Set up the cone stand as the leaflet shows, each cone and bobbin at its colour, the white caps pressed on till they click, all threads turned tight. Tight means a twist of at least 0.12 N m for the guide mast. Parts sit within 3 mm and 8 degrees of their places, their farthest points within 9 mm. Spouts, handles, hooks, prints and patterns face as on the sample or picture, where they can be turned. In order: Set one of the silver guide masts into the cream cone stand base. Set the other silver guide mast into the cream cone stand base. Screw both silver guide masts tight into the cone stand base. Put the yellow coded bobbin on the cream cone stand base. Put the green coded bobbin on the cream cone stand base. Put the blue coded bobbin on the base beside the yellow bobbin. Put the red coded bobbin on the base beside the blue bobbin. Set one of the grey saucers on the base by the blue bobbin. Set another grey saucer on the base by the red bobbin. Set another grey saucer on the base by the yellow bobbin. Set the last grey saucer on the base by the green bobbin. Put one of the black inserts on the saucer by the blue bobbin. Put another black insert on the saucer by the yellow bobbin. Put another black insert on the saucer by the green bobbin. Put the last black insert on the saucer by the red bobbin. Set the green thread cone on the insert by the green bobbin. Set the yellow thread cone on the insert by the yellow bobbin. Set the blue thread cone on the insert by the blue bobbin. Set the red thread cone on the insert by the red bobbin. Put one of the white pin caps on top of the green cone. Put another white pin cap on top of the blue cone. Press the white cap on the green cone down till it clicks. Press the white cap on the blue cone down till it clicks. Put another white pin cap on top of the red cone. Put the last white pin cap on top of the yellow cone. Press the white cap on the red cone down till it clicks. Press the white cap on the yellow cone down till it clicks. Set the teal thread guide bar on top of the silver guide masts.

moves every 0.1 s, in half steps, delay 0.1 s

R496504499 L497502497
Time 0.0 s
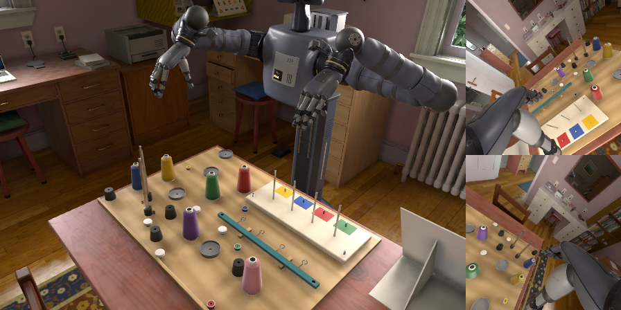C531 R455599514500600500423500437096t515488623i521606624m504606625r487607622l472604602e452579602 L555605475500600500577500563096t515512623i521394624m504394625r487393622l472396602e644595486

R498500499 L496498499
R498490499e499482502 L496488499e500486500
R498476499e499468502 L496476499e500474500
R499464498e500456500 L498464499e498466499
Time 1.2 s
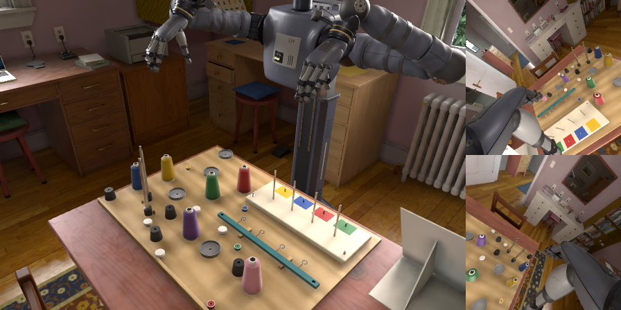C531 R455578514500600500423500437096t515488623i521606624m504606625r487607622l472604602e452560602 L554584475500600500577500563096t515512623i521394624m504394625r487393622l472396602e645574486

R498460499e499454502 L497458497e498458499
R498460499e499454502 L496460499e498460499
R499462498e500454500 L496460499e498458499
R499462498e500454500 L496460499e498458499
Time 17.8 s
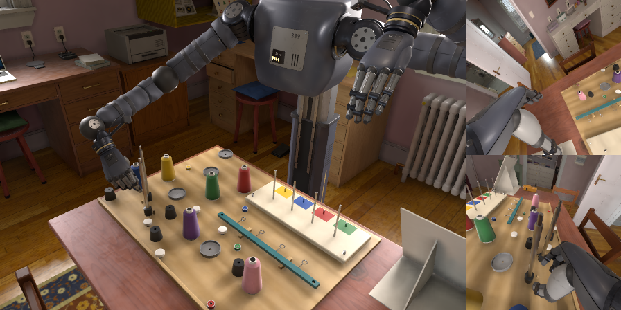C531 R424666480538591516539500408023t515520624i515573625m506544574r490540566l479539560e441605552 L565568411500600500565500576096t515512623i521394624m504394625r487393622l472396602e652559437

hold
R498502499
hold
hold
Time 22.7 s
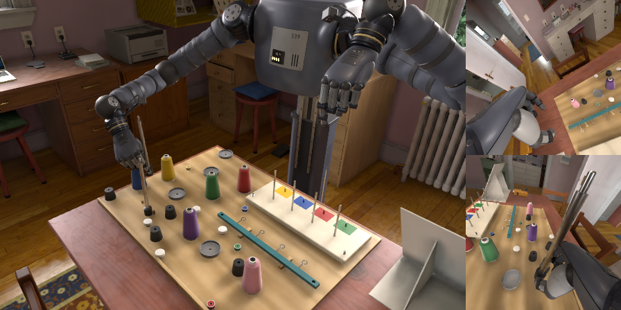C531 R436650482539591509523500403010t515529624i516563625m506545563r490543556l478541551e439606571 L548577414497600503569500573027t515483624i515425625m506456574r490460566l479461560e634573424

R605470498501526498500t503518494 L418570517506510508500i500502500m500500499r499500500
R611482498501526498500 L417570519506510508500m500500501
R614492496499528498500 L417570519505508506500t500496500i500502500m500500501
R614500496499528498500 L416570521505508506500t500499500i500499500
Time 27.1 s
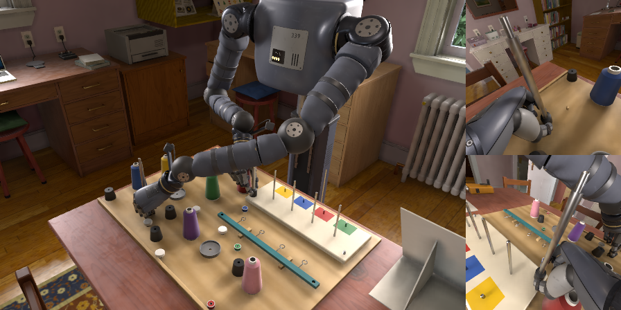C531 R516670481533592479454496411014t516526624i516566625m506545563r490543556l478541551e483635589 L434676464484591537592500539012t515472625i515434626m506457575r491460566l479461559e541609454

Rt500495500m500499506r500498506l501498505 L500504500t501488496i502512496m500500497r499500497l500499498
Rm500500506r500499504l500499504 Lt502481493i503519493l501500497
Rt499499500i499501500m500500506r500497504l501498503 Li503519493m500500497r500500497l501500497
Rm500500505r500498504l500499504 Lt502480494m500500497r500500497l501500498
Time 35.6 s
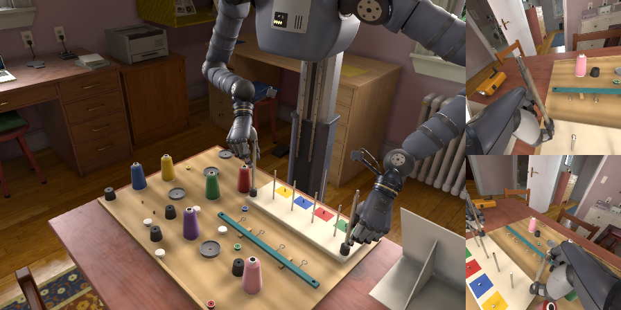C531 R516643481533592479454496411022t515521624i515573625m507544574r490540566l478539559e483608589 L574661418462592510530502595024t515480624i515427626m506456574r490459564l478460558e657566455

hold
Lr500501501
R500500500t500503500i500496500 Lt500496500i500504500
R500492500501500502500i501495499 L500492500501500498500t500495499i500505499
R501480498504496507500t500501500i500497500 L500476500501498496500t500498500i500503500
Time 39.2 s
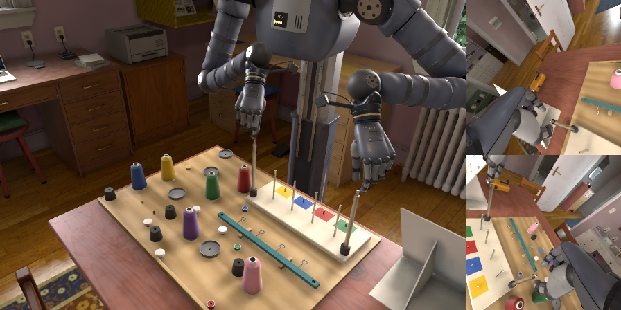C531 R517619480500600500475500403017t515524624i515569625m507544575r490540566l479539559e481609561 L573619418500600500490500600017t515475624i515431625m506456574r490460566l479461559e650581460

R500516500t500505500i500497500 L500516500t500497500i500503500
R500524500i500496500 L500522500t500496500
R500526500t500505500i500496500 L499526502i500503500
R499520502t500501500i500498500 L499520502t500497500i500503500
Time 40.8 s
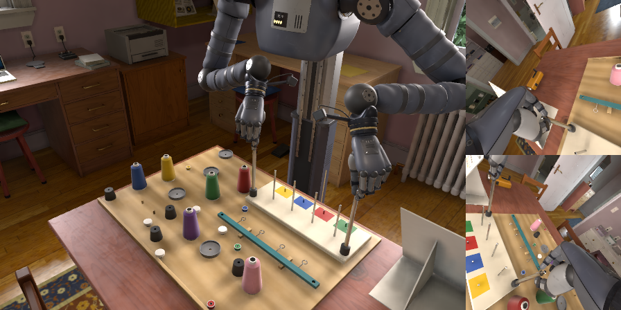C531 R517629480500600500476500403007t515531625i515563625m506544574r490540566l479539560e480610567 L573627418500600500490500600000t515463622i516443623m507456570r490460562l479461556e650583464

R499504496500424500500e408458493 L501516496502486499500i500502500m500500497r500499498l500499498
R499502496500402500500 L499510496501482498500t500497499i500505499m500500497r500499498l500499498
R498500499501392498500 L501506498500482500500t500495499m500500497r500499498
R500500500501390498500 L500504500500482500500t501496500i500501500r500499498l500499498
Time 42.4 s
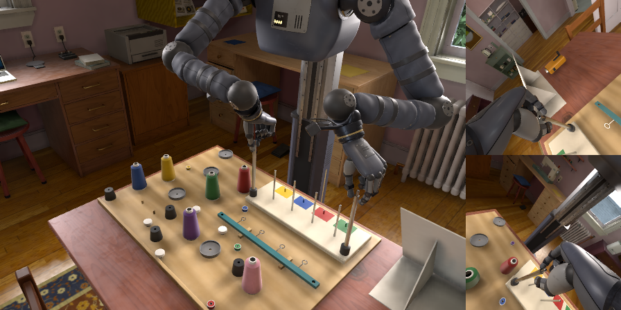C531 R517629480501600500542500591006t515532625i515562626m506544574r490540566l479539560e460574515 L573629418500600500443500582007t515469625i515438625m506456573r490459565l478460559e632599467

R500502500500464500500t500506500i500499500 L500502500500492500500t500499500i501505500e487510509
R498502499500490500500t500502499i500498499 L500502500500500500500i501505500e487516521
R498504501500522500500t500505498i501493498m500500499r500500499l500500499 L499502502500522500500i500504500e516498517
R498502501500550500500t501508496i502488496m500500497r500500497l500500497 L499502502500550500500t500493498i500504498m500500499r500500499l500500499
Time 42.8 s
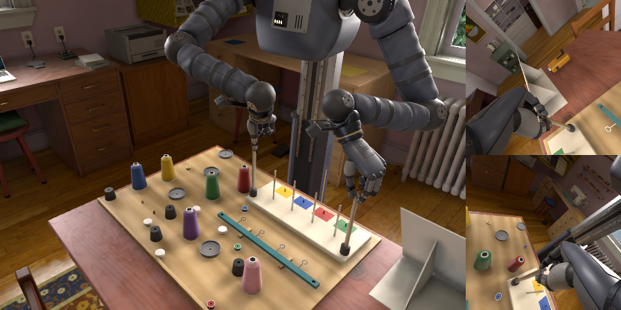C531 R517629480500600500513500599000t515537625i516561626m506544574r490540566l479539560e463567508 L574629417500600500439500579002t515467625i516444626m506457574r490460566l479461560e630601470

R500502500500580500500t501511496i502486496e455510545 L502504501500580500500t501489497i501508497m500500497r500500497l500500497
R500502500500602500500m500500497r500500497l501501497e446526569 L502504501500600500500t501488497l501500497
R500502500500612500500m500500497r500500497 L502502501500610500500t500488496i502508497m500500497r500500497
R500502500498614499500t503512496m500500497r500500497l501501498 L502502501500612500500t499487496i502510496m500500497r500500497l501499497
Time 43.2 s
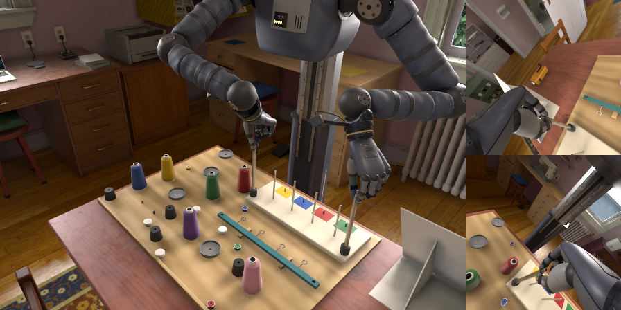C531 R517629480500600500561500579000t514537624i516558626m506544571r490540563l479540557e456570517 L574629418500600500488500599000t517465625i516445625m506456572r490460564l479461557e647588469

R501502498498612499500i502489496m500500497r500500497l500500498 L502502499499612502500t498487496m500500497e572328440
R501502498500608500500 L502502499501608502500t497488496i501511496m500500497r500500497l500500498e540338435
R500502500501592498500m500500497r500501497l500500498 L500502500502592501500m500500497r500499497l500500498e512382445
R500500500499574498500 L501502498499572502500e497422460
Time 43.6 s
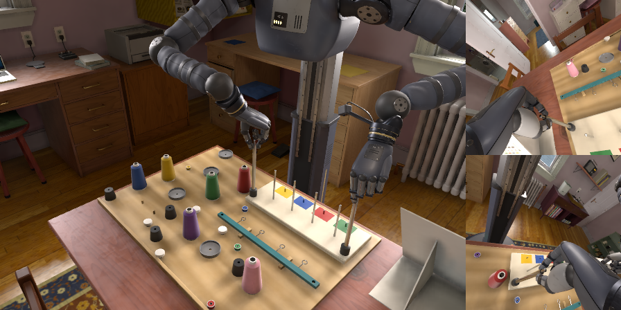C531 R516629480499600501600500510000t515537624i516558626m506544568r490540560l479540554e446576536 L574629418501600501564499577000t517464624i516443626m506456569r490460560l479460554e663556458

R502500501498564499500m500500497l500501498 L501502496499564502500t498490497m500500497r500499497l500499498e491438462
R502502501500560500500m500500497r500501498l500501498e498520548 L501502496499560502500
R502502499500554500500e515538548 L499502496500554500500m500500497r500499498
R502500499500550500500e526546547 L499502496500550500500i502513495m500499498l500499499e487488481
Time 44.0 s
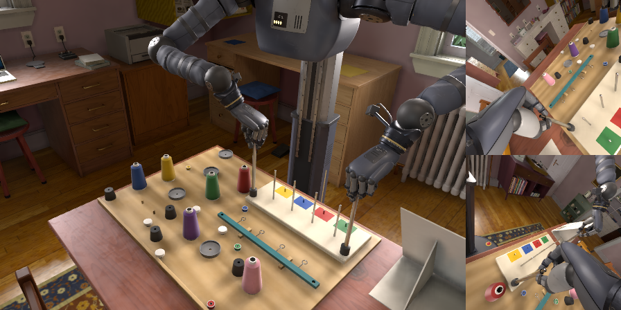C531 R516629480500600500592500460000t515537624i516558626m506544564r490541557l478541552e443579548 L574629418500600500593499537000t516464624i516443626m506456565r490459557l478459552e661541449

R502500499500548500500m500501499r499502499 L501502496500550500500e489502486
R502502499500548500500 L501502496499550502500t497489496m500499499r499498499
R502502499499554502500 L499502496499554502500e476494474
R502502499499562502500 L501502496500562500500
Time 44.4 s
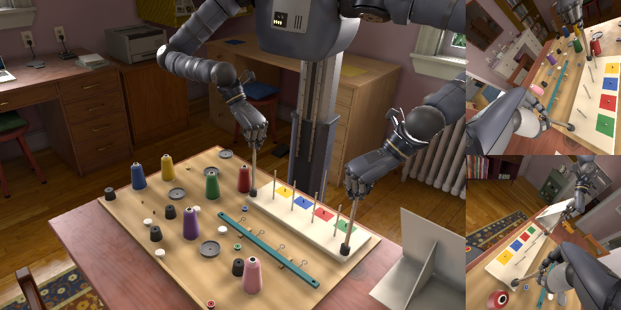C531 R516629480501600500571500430000t515536624i517557625m506545563r490543556l478541551e448587557 L574629418501600500600499501000t516464625i516444625m506455563r490458556l478459551e658539444

R502502499500564500500 L502500494500566500500e434430426
R502502499500572500500 L502502492500572500500
R502502499500590500500 L498502493500590500500
R503502497499606502500t504513496 L498500493500606500500e382460427
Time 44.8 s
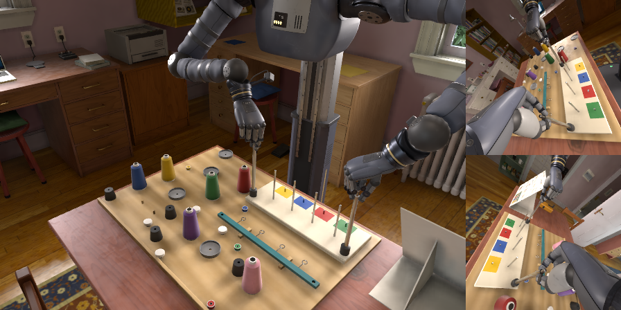C531 R516629480501600500531500405000t514536624i517557625m506545563r490543556l478542551e457597563 L574629418501600500589499454000t515464624i516443625m506455563r489457556l478458551e645529431

R503502497501612502500 L497502495502612501500e348444428
R503502497502604501500 L497502495502604501500e338438443
R503502497500584500500 L495500494500584500500e355446467
R502500499499558502500t503508498i500495498 L495500494500558500500t499494498i501507498e389460486
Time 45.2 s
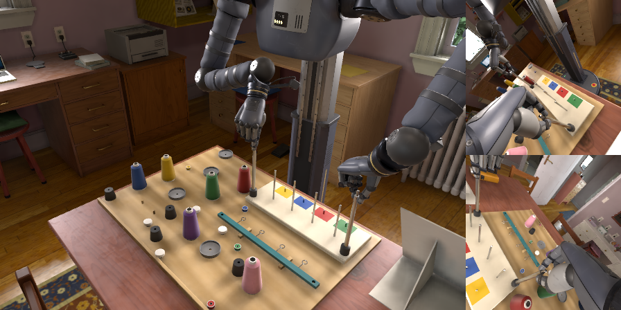C531 R516629480501600500455500410000t513536624i517557625m506545563r490543556l478542551e481609563 L574630418500600500532500405000t515464624i516444625m506455563r489457556l478458551e617519416

R503500497501530502500t501502500i500499500 L497500495500530500500t499499500i500501500
R503502497502510501500t500499500i500501500 L497500495500512500500t500501500i500499500e473484500
R503502497502502501500t500498500i500503500 Lt499503500i500498500
Rt501497500i500504500 Lt499504500i499497500
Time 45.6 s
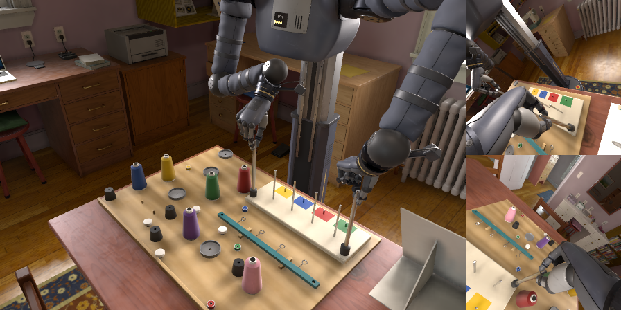C531 R516629480500600499432499426002t513534625i516558626m506545563r490543556l478542551e490612560 L574629418500600500505500400002t515465625i516442626m506455563r489457556l478458551e602514414

Rt501497500i500504500 Li500497499
Ri500502500 Li500498499
R499502502500498500500m500500502r500499502l500499501 L500502500500498500500
R499502502500482500500t501499500i499501500m500498506r501496503l501497503 L500502500500480500500e532502503
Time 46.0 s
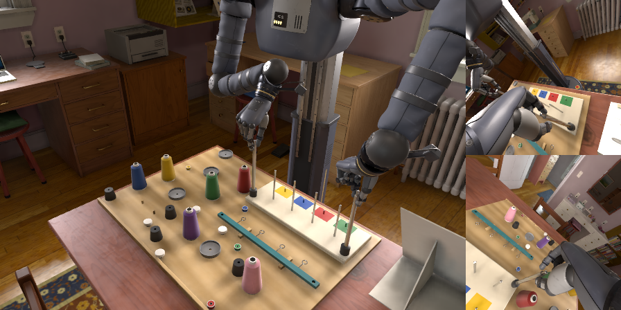C531 R516629480500600500432500426007t513531625i516562625m506545563r490543556l478542551e490612560 L573629418500600500504500400007t515469625i516438625m506455563r489457556l478458551e601514414

R500502500500458500500m500499504r500499505l501498505 L500502500500458500500m500500502r500501502l500501501e569510508
R500502500500428500500t501500500m500499507r500499504 L501502502500428500500m500501506r500502506l500501503e613524519
R500502500500402500500r500501505l500500502 L501502502500404500500m500501504r500501504e645532537
R501502502500390500500m500500505l500500502 L502502501500392500500m500501506r501503504l501501505e649536553
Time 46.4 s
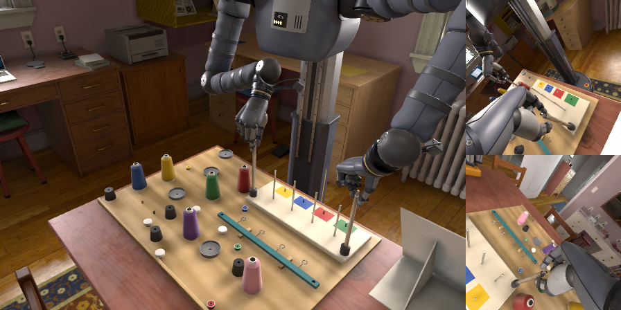C531 R516629480500600500457500410008t514530625i516563625m506544568r490541561l479539555e481610563 L573629417500600500534500406008t515469625i516437625m506455565r490458558l478459552e614517416

R501502502501388498500r500500503 L502500501500388500500m500499504r501502504e637532566
R498502501501398498500m500500502l500500502 L500502500500396500500m500499504l500500503e606528563
R496500499499408498500r500500502 L496504501499410502500m500500502r500500502l500500502
R498500499501412498500r500499501l501500502 L496504501500414500500m500500502r500500502
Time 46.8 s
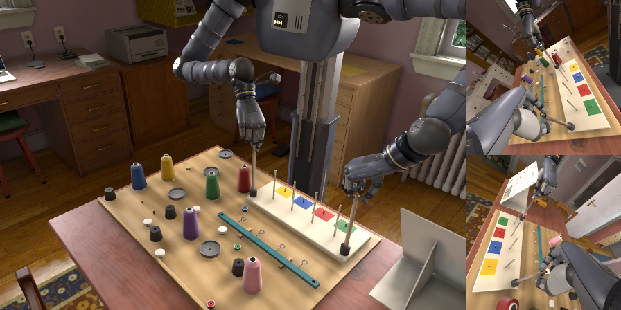C531 R517629480499600500534501406007t514531625i515563625m506544573r490541564l478539558e457597562 L574629418501600500591499459008t515469625i516437625m506455571r491461564l478460557e642524428

R498502499501406498500r500499501 L498504499500406500500r499499502l501501502
R498502499501396498500e461440434 L499502498500396500500m500500502e456438479
R499502498501390498500 L499502498500392500500
R499502498501394498500 L499502498500396500500m500501501e417466456
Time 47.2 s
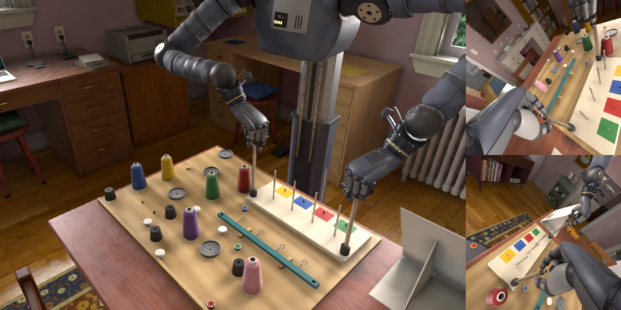C531 R516629480499600500587501450007t514531625i515563625m506543574r490540566l479539559e445583552 L573629418500600501596500527008t515469625i516437625m507456573r490460566l479461559e642517430

R501500498501422498500 L502504499499422498500
R502500499502452499500 L504504499499452498500e447492476
R501502502502466501500 L504502499498468499500e425480471
R499502502500470500500 L500502500498472499500e385470466
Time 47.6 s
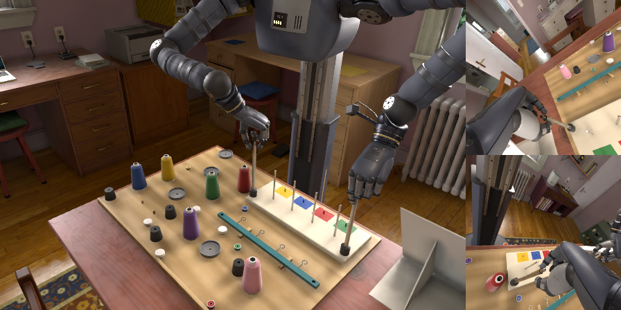C531 R516629480500600500600500506007t514531625i515563625m506543574r490540566l479539559e446578538 L574629418500600501565499576007t515469625i516438625m507456574r490460566l479461560e628513422

R498502499500472500500 L496502501498472499500e345466466
R498502499500472500500 L498502499500472500500e301472480
R498502499500472500500 L496502499500480500500e330484495
R500502500500476500500 L496502501500490500500e413494503
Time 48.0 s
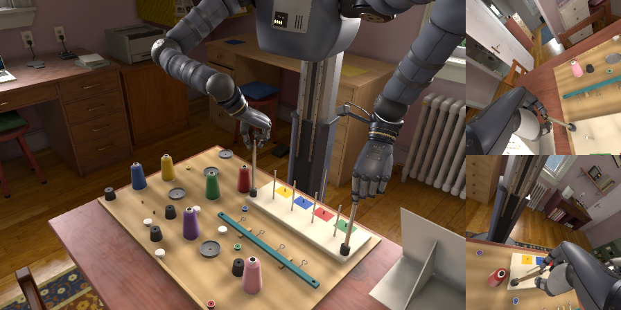C531 R517629480500600500596500528007t514531625i515563625m506543574r490540566l479539559e448577533 L574629418500600500548500588007t515469625i516438625m507456574r490460566l479461560e597508416

R502500501500486500500 L501502502e476496503
Lt501500500
hold
hold
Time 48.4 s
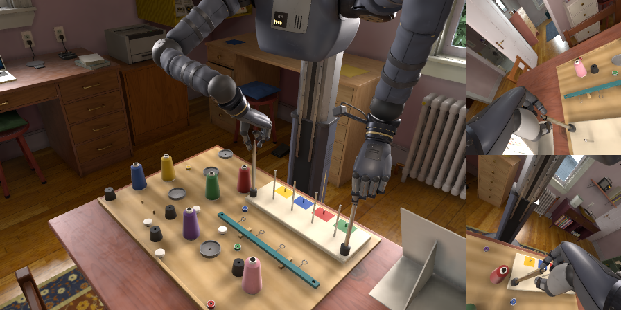C531 R517629480500600500592500539007t514531625i515563625m506543574r490540566l479539559e449576530 L574629418500600500544500590007t515469625i516438625m507456574r490460566l479461560e586508416

hold
hold
R499504502 L500502500
hold
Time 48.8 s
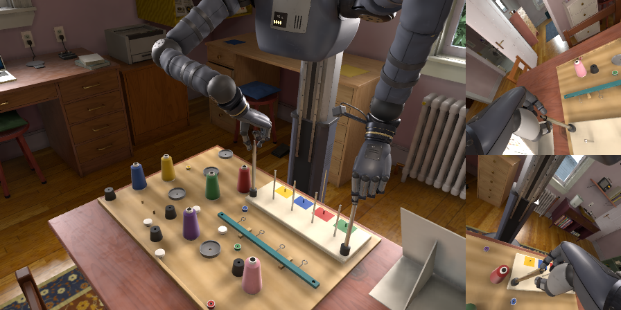C531 R516629480501600500592500539007t514531625i515563625m506543574r490540566l479539559e449576530 L573629418500600500544500590007t515469625i516438625m507456574r490460566l479461560e586508416

hold
hold
L498488499
L500472500
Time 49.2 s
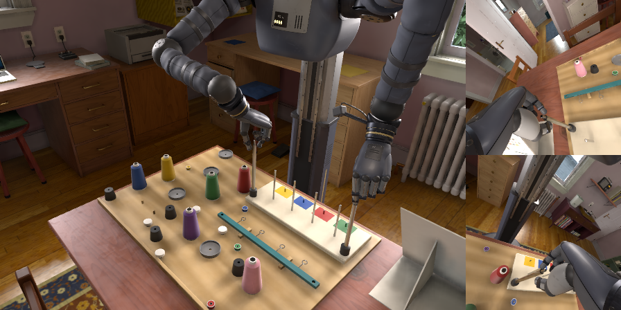C531 R516629480500600500592500539007t514531625i515563625m506543574r490540566l479539559e449576530 L574629418500600500544500590007t515469625i516438625m507456574r490460566l479461560e586508416

L499446502e526434524
L501426502e541410537
L504418501501500502500e548400550
L503442503e538428541
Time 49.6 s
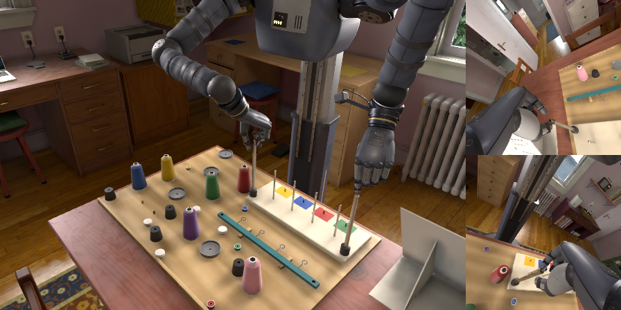C531 R516629480500600500592500539007t514531625i515563625m506543574r490540566l479539559e449576530 L574618417500600500544500590007t515469625i516438625m507456574r490460566l479461560e591495420

L499476502
hold
hold
hold
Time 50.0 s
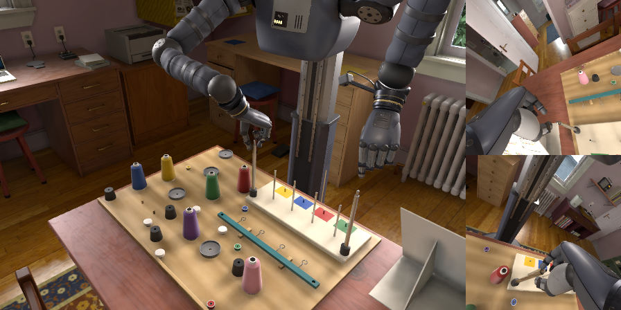C531 R516629480500600500592500539007t514531625i515563625m506543574r490540566l479539559e449576530 L574610418499600500544500590007t515469625i516438625m507456574r490460566l479461560e595486425

hold
hold
L503502503
L504502501
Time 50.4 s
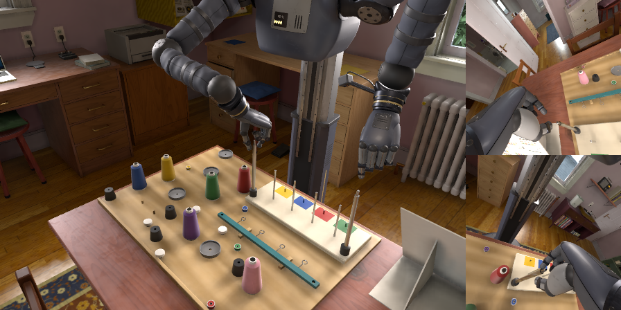C531 R516629480500600500592500539007t514531625i515563625m506543574r490540566l479539559e449576530 L574610418499600501544500590007t515469625i516438625m507456574r490460566l479461560e595486425

hold
hold
hold
L499502502
L496504507501502502500
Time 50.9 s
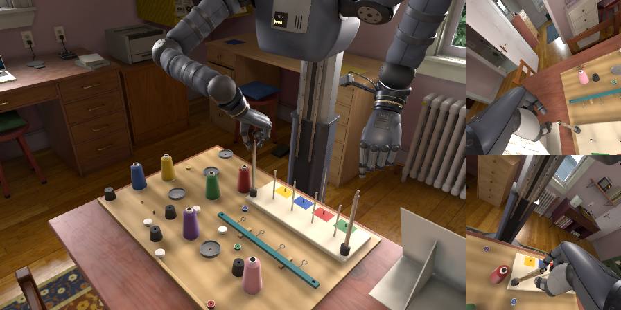C531 R516629480500600500592500539007t514531625i515563625m506543574r490540566l479539559e449576530 L574610418499600501544500590007t515469625i516438625m507456574r490460566l479461560e596486425

L490506514507504506500
L483506522512504510500
L477506529517506511500
L470506539523510515500
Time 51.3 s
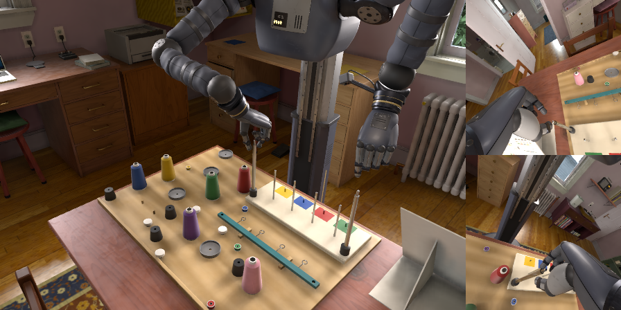C531 R516629480500600500592500539007t514531625i515563625m506543574r490540566l479539559e449576530 L572611421495600505546498589007t515469625i516438625m507456574r490460566l479461560e599487425

L465506548526512518500
L462502557527514521500e552512501
L458498563529516521500e556516502
L458492569532520520500e567522506
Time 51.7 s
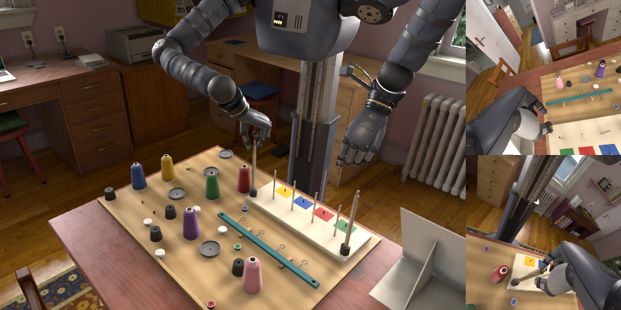C531 R516629480500600500592500539007t514531625i515563625m506543574r490540566l479539559e449576530 L564611431484596524554489583007t515469625i516438625m507456574r490460566l479461560e608490425

L462488572534526520500e577528508
L467484574532530520500e580536511
L476482572528532519500e581544514
L484482568523534515500
